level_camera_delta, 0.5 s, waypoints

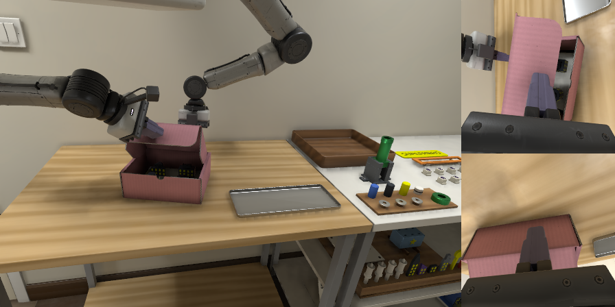R -105 342 839, -1 98 -19, 100 0 -7, 0. L -173 237 626, 61 61 51, -5 66 -75, 0. Base. Camera 1239, 2 41 91, 100 -5 0

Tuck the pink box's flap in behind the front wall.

R458535477482500502501 L500509498501500499501 B500500500
